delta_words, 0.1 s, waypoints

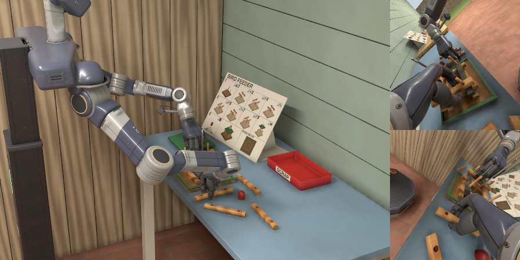R 57 1004 1704, -4 99 10, -40 -11 91, 16, tips 15 30 125, 24 61 126, 7 62 125, -10 43 56, -22 41 51. L -7 935 1904, 4 100 -9, -41 10 91, 24, tips 15 -26 124, 24 -65 125, 6 -64 126, -10 -40 66, -21 -39 59. Base. Camera 1021, 0 40 92, 100 -1 0

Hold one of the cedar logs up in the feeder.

R down 2 near 1 close 14t503523492i497485495m499490496r500500500l501498502 L down 1 ccw 1 close 8t500496500i500505500m500506500r500500500l500500500 B501501500
